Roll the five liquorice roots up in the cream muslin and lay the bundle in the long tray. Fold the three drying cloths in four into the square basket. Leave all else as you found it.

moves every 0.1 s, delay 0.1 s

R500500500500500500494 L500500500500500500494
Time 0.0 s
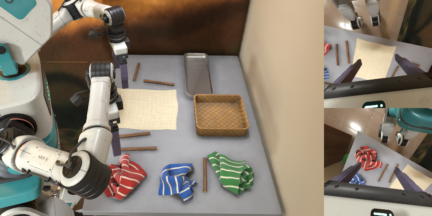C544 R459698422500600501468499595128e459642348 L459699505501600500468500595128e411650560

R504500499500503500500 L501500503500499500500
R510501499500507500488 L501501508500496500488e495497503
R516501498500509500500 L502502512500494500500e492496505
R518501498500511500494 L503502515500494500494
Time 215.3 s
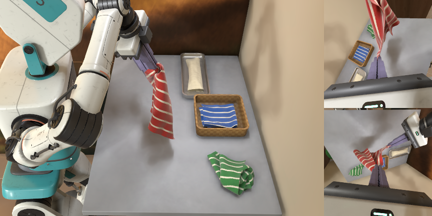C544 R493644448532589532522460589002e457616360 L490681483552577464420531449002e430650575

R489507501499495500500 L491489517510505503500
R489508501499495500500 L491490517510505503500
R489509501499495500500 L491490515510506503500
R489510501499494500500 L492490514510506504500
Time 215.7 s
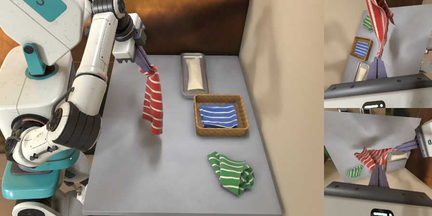C544 R488647449530589534513461591002e457617358 L485675492546585474414535462002e429646574

R489510502499494500500 L492490514510505504500e501488495
R490509501500495500500 L493490513509505504500
R490509501500495500500 L492490512509506504500
R491509501499495500500 L493490510509506504500
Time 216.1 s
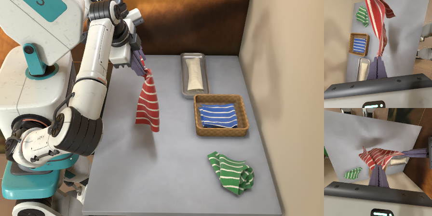C544 R484651449527590535506462592002e458619357 L482671497540590482410534473002e430642573

R491510501499496500500 L494491509508506503500
R491510501499496500500 L493492508507506504500
R492510501500496500500 L493493507507505504500
R493510501500496500500 L495494506507505504500e501490494
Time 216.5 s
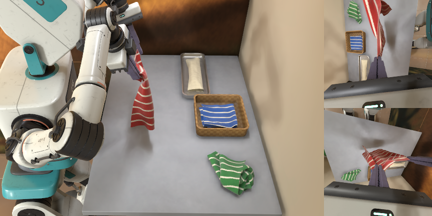C544 R480655450525590536500463593002e458620355 L479667502533594490406531486002e432639570

R493510500500496500500 L495494505506505503500e499490495
R493510500499496500500 L495494504505505503500e499490495
R494509501499497500500 L496496504504504503500e498491496
R495508501500498500500 L496496503504503503500e498491496
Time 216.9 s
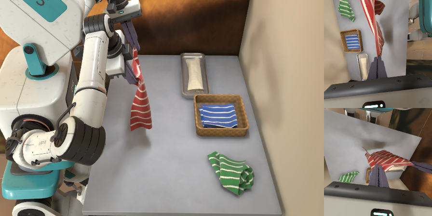C544 R477660450523590537495463593002e459622354 L477665504527596496404527496002e432634568

R496506501500498500500 L497496502504503502500e498492496
R497503500 L498497501502502501500
hold
hold
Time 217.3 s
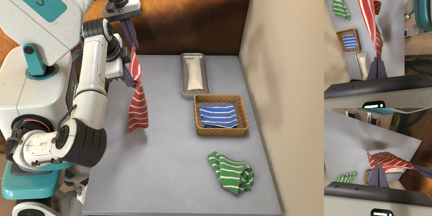C544 R475662450522590537492464593002e459623354 L475663505524597500403524501002e431631566

hold
hold
hold
hold
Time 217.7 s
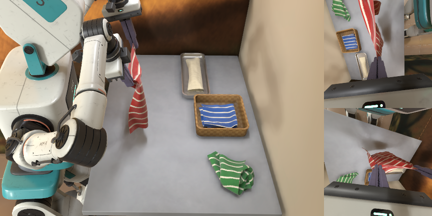C544 R475662450522590537492464593002e459623354 L475663505524597500403524501002e431631566

hold
hold
hold
hold
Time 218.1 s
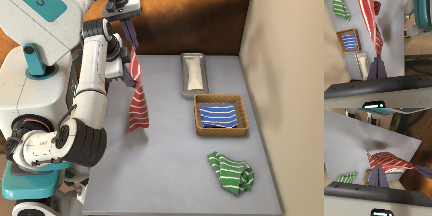C544 R475662450522590537492464593002e459623354 L475663505524597500403524501002e431631566

hold
hold
hold
hold
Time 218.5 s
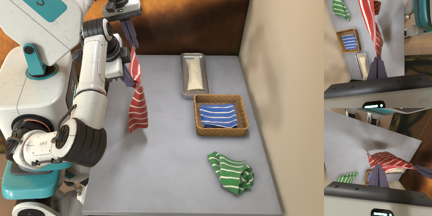C544 R475662450522590537492464593002e459623354 L475663505524597500403524501002e431631566

hold
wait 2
R501508500500500501500 L503504500
R501517500500500504500e503506497 L507508500e498499500
R502521500500500506500e505508497 L509510500e496497500
